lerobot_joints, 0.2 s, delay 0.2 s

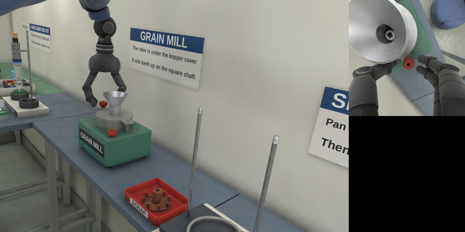R joints 117 12 -110 95 -74 25 25, 759 71 178, 0 0 -100, -83 55 0, 50, tips 0 -37 176, 15 35 178, -15 36 178. Torso joints 554. Base. Camera 280 -866 482, 63 71 -31, 76 -64 9
{"j1.pos": 117.0, "j2.pos": 11.8, "j3.pos": -109.6, "j4.pos": 94.6, "j5.pos": -74.2, "j6.pos": 24.7, "j7.pos": 25.5, "grip.pos": 33, "thumb_x.pos": 0.0, "thumb_y.pos": -36.6, "thumb_z.pos": 176.3, "index_x.pos": 15.2, "index_y.pos": 35.1, "index_z.pos": 177.9, "middle_x.pos": -15.2, "middle_y.pos": 36.3, "middle_z.pos": 177.7, "t1.pos": 553.6, "forward.pos": 0.0, "left.pos": 0.0, "turn_left.pos": 0.0}

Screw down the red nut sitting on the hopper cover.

{"j1.pos": 120.9, "j2.pos": 10.1, "j3.pos": -115.6, "j4.pos": 95.3, "j5.pos": -67.6, "j6.pos": 28.2, "j7.pos": -3.2, "grip.pos": 33, "thumb_x.pos": 0.0, "thumb_y.pos": -36.0, "thumb_z.pos": 176.2, "index_x.pos": 15.2, "index_y.pos": 35.3, "index_z.pos": 177.9, "middle_x.pos": -15.2, "middle_y.pos": 36.5, "middle_z.pos": 177.4, "t1.pos": 554.3, "forward.pos": 0.0, "left.pos": 0.0, "turn_left.pos": 0.0}
